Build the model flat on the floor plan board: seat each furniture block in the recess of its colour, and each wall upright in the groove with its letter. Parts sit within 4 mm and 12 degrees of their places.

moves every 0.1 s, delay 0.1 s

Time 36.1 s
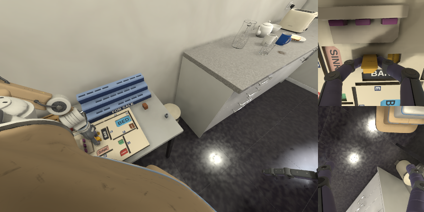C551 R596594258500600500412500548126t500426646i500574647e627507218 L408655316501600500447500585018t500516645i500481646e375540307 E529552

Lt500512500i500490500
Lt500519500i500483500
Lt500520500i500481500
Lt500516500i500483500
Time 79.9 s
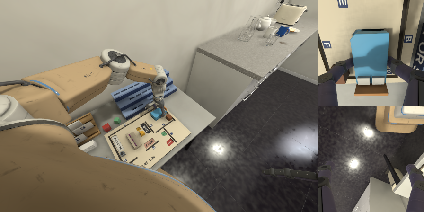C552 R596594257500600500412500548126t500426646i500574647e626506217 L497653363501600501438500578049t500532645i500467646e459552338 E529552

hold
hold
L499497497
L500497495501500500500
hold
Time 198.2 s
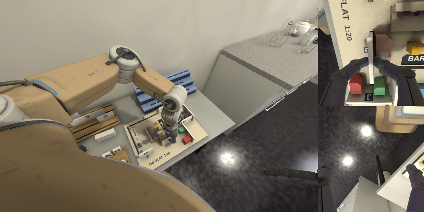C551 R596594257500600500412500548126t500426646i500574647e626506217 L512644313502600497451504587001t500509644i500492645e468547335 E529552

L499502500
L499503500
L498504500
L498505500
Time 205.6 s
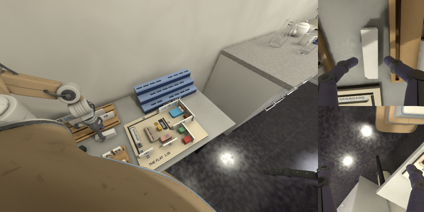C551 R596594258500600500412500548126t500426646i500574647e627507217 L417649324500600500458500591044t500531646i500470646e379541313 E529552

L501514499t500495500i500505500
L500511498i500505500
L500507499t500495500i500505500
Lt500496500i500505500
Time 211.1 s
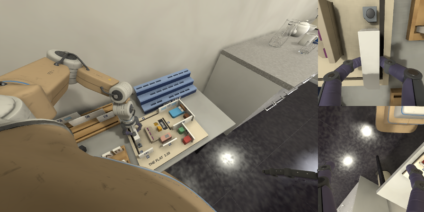C551 R596594258500600500412500548126t500426646i500574647e626506217 L461649325501600501413501451023t500519645i500480646e417552338 E529552

L499500500
L499501499
L500501499
L500502500
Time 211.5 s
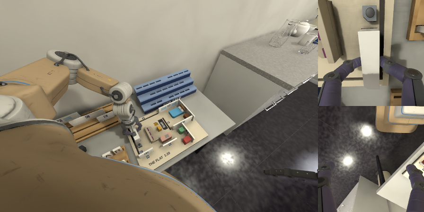C551 R596594258500600500412500548126t500426646i500574647e626506217 L461650325501600501413501451023t500519645i500480646e417552338 E529552

L500502500
L499503499
L499504499
L500503499
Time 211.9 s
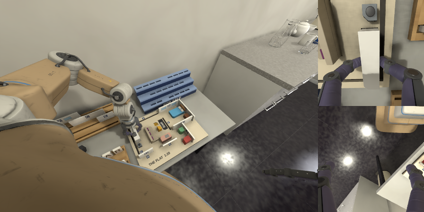C551 R596594258500600500412500548126t500426646i500574647e626506217 L461652325501600501413501451023t500519645i500480646e417553338 E529552

L500500499
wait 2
Lt500486495i500522491
L500497499t500499500i500501500
L500492499t500502500i500498500
L498486499t500504500i500496500
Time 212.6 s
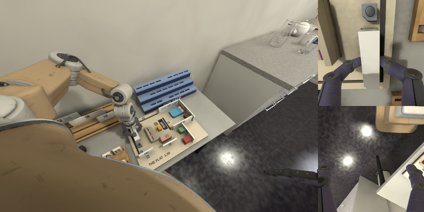C551 R596594258500600500412500548126t500426646i500574647e626506217 L461652325501600501413501451024t500520645i500479646e417553338 E529552

L493480499t500511500i500490500
L485478498500501500500t500515500i500487500
L473485497499502500500t500510500i500490500
L461494496499503500500
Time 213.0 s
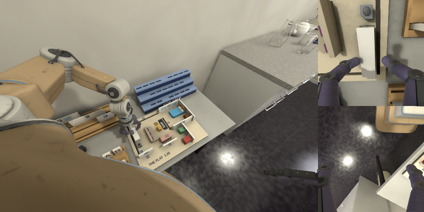C551 R596594257500600500412500548126t500426646i500574647e626506217 L457644325501600501412502452048t500533646i500468647e409548336 E529552

L449498494499503500500
L441499492498503500500
L439499489498504499500
L439499486499504499500
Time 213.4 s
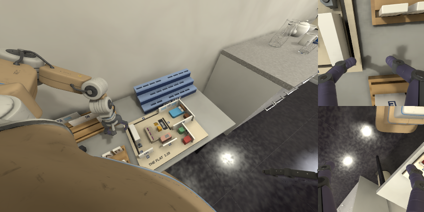C551 R596594257500600500412500548126t500426646i500574647e626506217 L438643323501600499410501456053t500535646i500465646e391545326 E529552

L438499483499504500500
L440499481498504500500
L440499479499503500500e472483445
L442498477499503500500e479485446
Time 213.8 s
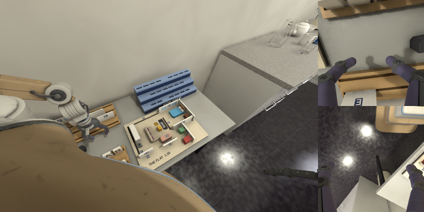C551 R596593258500600500412500548126t500426646i500574647e627507217 L412643316503600496408501461053t500535646i500465646e372537303 E529552

L442498473499504500500
L444499471499504500500
L445499469498504500500
L446498467498504500500e498487467
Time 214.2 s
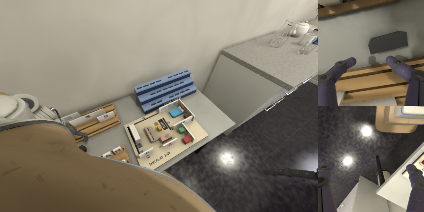C551 R596594258500600500412500548126t500426646i500574647e627507218 L388643306503600494406501465053t500535646i500465646e366531281 E529552

L448498464499504500500e500490470
L451499462499503500500e501490476
L454499461499503501500e501494479
L460499463499503501500
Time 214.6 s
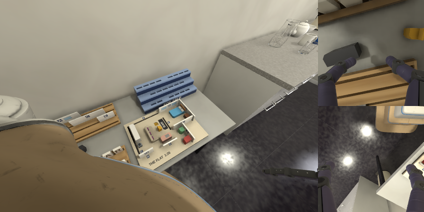C551 R596593258500600500412500548126t500426646i500574647e627506218 L365643291503600492405501470053t500535646i500465646e366525269 E529552

L468504469499503500500
L476509475499502500500
L487510486
L494509492
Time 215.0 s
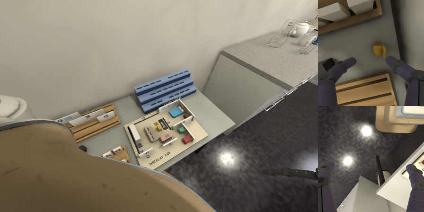C551 R597594258500600500412500548126t500426646i500574647e627507218 L351646278503599490403501474053t500535646i500465646e366527264 E529552

hold
L500500499500501501500
hold
L501499499
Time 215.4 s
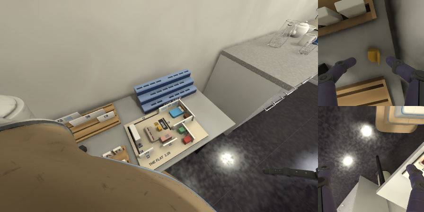C551 R597594258500600500412500548126t500426646i500574647e627507218 L349649276503599490403500475053t500535646i500465646e365529264 E529552

Lt500496500i500505500
L500501498
L498503498t500496500
L497507498t500496500i500505500
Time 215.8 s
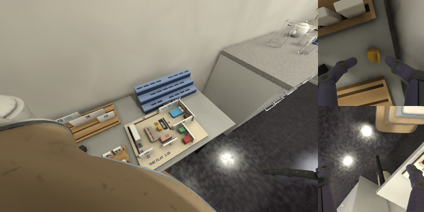C551 R597594258500600500412500548126t500426646i500574647e627507218 L349649276502599490403500475048t500532646i500468646e365529264 E529552

L497511497t500496500i500505500
L498512498t500496500i500505500e500518494
L500512499t500496500i500505500e501521487
L502509499t500496500i500505500e501517489
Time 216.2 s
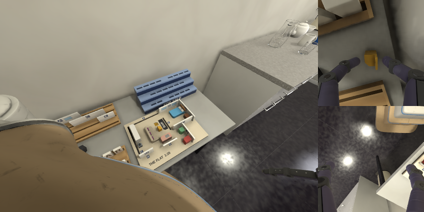C551 R597594258500600500412500548126t500426646i500574647e627507218 L347654275503599490403500475038t500528646i500473646e365534264 E529552

L501505499t500496500i500505500e501511494
L501502499t500496500i500505500
Lt500496500i500505500
Lt500496500i500505500
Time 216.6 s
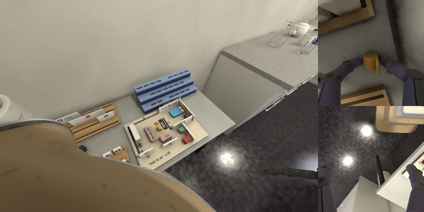C551 R597594258500600500412500548126t500426646i500574647e627507218 L348657275503599490403500475026t500522646i500479646e366540261 E529552

Lt500496500i500505500
Lt500496500i500505500
Lt500491497i500514494
Lt500481491i500529485
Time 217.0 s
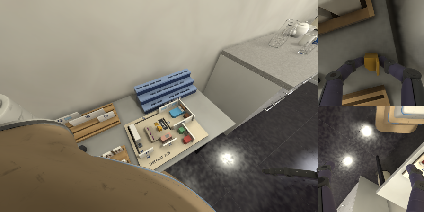C551 R597594258500600500412500548126t500426646i500574647e627507218 L348657275502599490403500475021t500520646i500482647e366539261 E529552

Lt500473486i500539476
hold
Lt500473487i500539477
Lt500474487
hold
L500497499
